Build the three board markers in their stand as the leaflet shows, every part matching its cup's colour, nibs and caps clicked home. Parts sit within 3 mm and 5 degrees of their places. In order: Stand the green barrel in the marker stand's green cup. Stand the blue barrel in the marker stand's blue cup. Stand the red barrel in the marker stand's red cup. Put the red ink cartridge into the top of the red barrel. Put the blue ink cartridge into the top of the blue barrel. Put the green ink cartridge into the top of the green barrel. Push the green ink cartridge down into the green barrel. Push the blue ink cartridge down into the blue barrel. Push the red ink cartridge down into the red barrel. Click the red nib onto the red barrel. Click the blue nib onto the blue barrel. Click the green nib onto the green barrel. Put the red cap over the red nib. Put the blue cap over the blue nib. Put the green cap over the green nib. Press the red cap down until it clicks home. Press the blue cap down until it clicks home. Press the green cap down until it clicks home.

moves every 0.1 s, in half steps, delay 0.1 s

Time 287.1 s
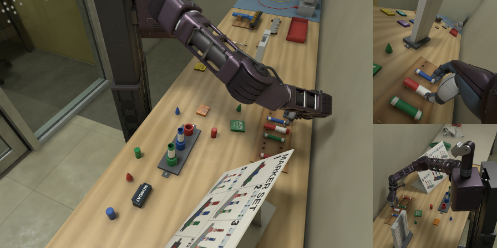C547 R598652403482598507537500593036t513515604i520563605m505563605r492533555l482533550e540582368

R496500500
hold
R496498500
hold
R498498502
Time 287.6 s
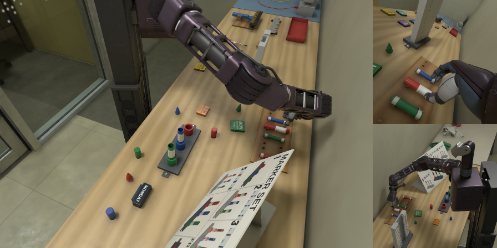C547 R597652403482598507537500593036t513515604i520563605m505563605r492533555l482533550e540582368

hold
R498504502t500502500
R498514504t500507499i500497500m500498500r500501499l500500499
R496528506t500502500i500500501m500500501r500501500l500501500
R494544508t500505499i500497500m500497500r500500499l500500499
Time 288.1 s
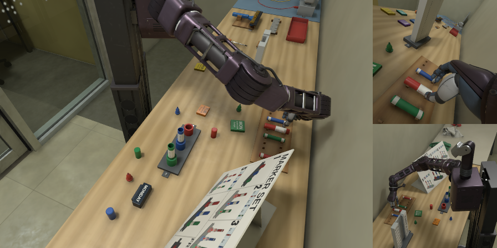C547 R597654403482598507537500593031t513519604i520562605m505562605r492534555l482533550e540583368

R492550508t500498500i500499500m500499500r500500501l500500501
R492548506i500499500
R494536504t500502501i500495500m500496500
R494524502
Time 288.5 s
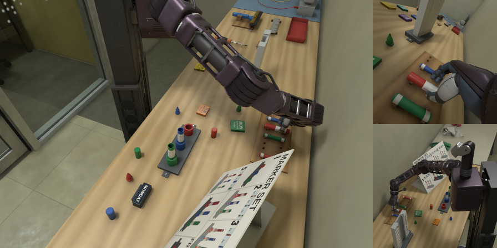C547 R596663404482598507537500593030t513518604i520561605m505561605r492534555l482533550e541588371

R496512502500500500500i500495500m500496500
R498504502t500505500i500495500m500495500
Rt500505500i500495500
Rt500505500i500495500m500495500
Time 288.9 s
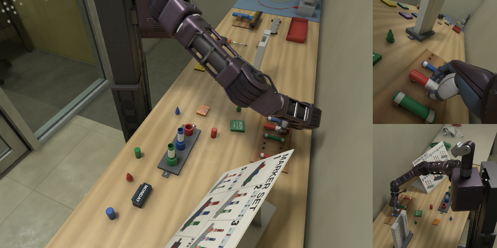C547 R596665404482598507537500593020t513523605i520555606m505555605r492534556l482533550e541590373

Rt500502500i500499500m500499500
Rt500507498i499497499m500498499r500500499l500500499
R498494502t501512496i499495498m500496498r500500497l500500498
R498488502t501514496i499493498m500495498l501500498
R498474504500500498500l501500498
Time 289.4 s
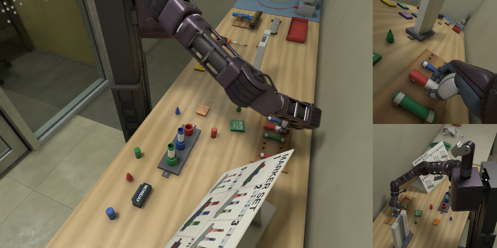C547 R596665404482598507537500593018t513524605i520554606m505554605r492534555l482533550e541590373

R498460506502500492500i499492498m499494498r500500498l501500498
R501452516505498480500r500500498
R501450526509496466500r500500498l500500498
R502456536510496452500
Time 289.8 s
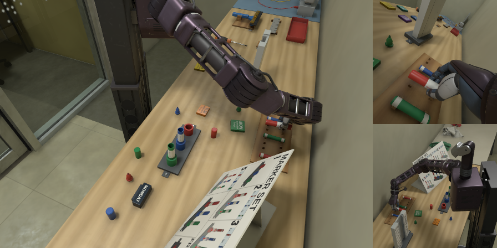C547 R596659405487599508537497593017t513524605i520554606m505554605r492534552l483533547e539586368

R502460544511494441500i499493498r500500498l500500498
R502464548513494433500
R502468546513494433500
R500472538509498434500r500501498l500501498
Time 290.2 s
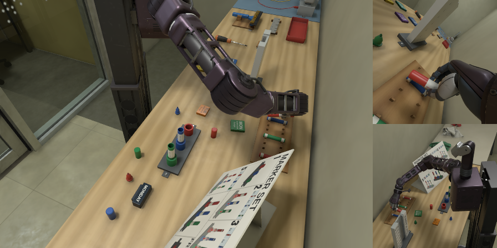C547 R598651413522596516529478593017t513524605i520553606m505554605r492534550l482533545e530585361

R495474528503504436500
R490478508491514440500
R484482493483522443500
R477484483478528445500r499501499l500501500
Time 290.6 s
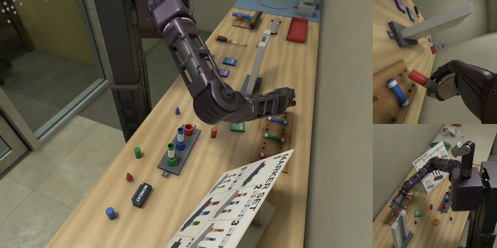C547 R599646418560578516519467592017t513524605i520553606m505554605r492534548l482534543e519591357

R471486479476530447500
R455488482470526449500
R435490485462522452500
R414494492456516456500e457496488
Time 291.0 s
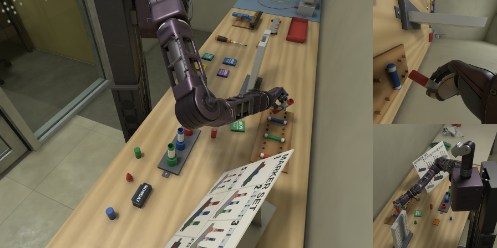C547 R594643413584553492525475593017t513524605i520553606m505554605r491535547l482535543e508594355

R404496494454512462500
R416498496463508472500
R442500497473506481500
R470500499485502489500
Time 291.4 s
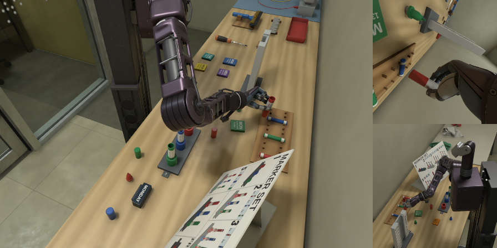C547 R577641411593525474529494596017t513524605i520553606m505554605r491535547l482535543e500593353

hold
hold
hold
hold
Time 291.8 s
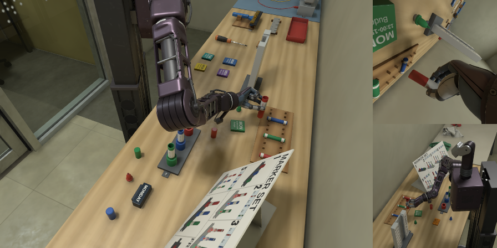C547 R574640410594519471529499596017t513524605i520553606m505554605r491535547l482535543e498593353

R500500502
R502502502
hold
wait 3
B499502495
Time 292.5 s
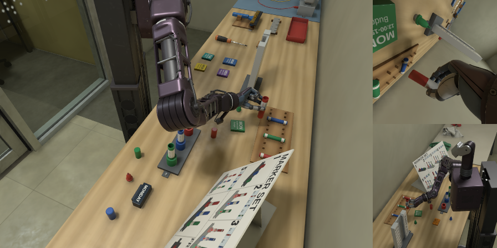C547 R574641410594519471529499596017t513524605i520553606m505554605r491535547l482535543e498594353

B498505486
B497510474
B496515463
B494520453
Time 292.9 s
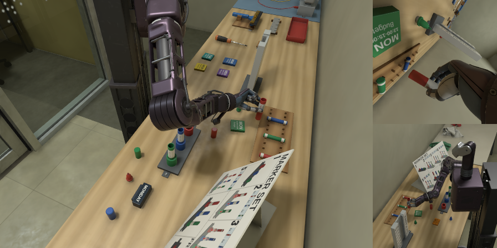C547 R570641408592519467534499594017t513524605i520553606m505554605r491535547l482535543e493594354

B493523444
B493526436
B493529430
B492531425
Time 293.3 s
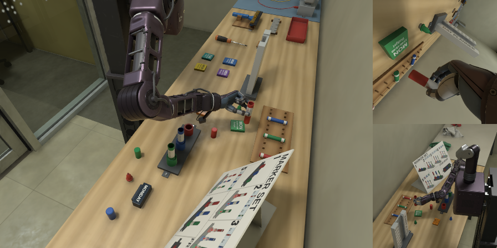C547 R557641402585519452550499587017t513524605i520553606m505554605r491535547l482535543e474594361

B492532422
B492534417
B492534418
B492533419
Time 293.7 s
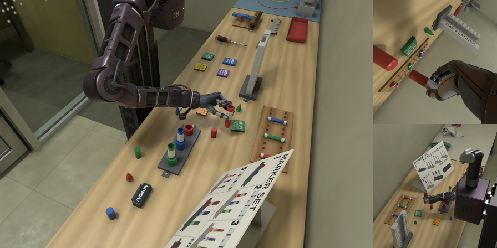C547 R538641398572519433568499573017t513524605i520553606m505554605r491535547l482535543e448594377

B492532422
B492531425
B492528431
B493526438
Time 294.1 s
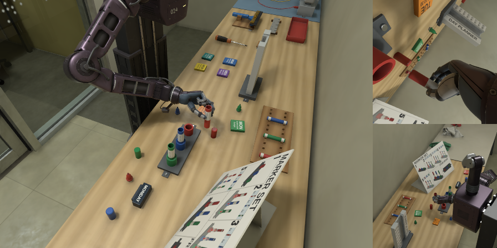C547 R519641398555519419583499556017t513524605i520553606m505554605r491535547l482535543e427594398

B494522448
B495518456
B497513466
B498509478
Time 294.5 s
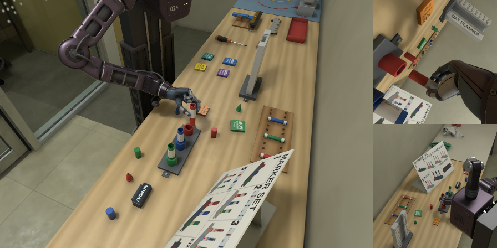C547 R507641400543519411590499543017t513524605i520553606m505554605r491535547l482535543e415594415

B499504489
hold
hold
hold
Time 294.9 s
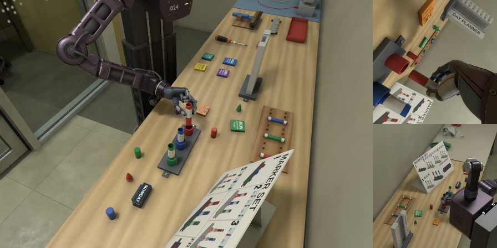C547 R505641400540519410591499540017t513524605i520553606m505554605r491535547l482535543e412594420

hold
R504502504
R504506502502500500500
R502512502i498492497m500495498r500501500
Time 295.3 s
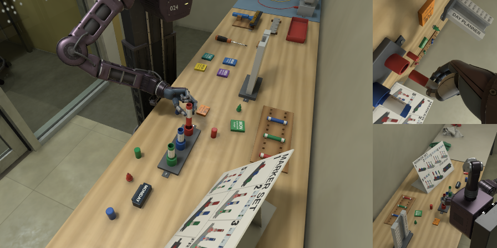C547 R505641400540519410591499541017t513524605i520553606m505554605r491535547l482535543e412594420

R502516502502500502500
R502520504502500502500
R504524504
R502530502
